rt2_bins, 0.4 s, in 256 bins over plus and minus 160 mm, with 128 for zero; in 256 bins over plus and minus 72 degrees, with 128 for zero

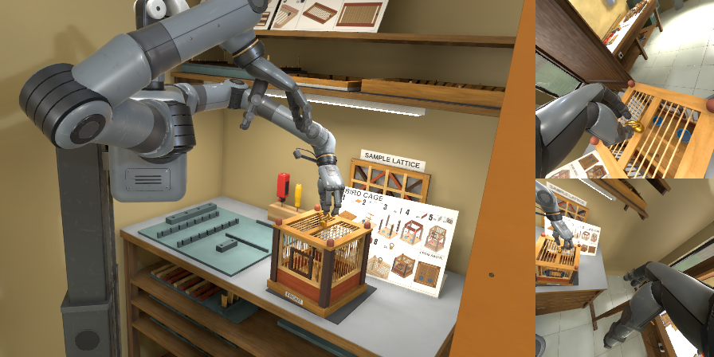R 301 -240 1441, 0 0 -100, 100 0 0, 96, tips 17 -13 122, 29 106 123, 6 107 125, -18 107 121. L 569 106 1117, 0 1 -100, -10 100 1, 21, tips 16 -33 123, 25 -61 124, 6 -78 125, -14 -43 56. Camera 94 -1092 1588, 22 93 -29, 98 -21 6

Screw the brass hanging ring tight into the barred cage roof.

0 128 128 128 128 128 128 0 128 128 128 128 128 128 128 128 128 128 128 128 128 129 134 128 128 173 187 128 128 128 128 128 128 128 122 128 128 128 128
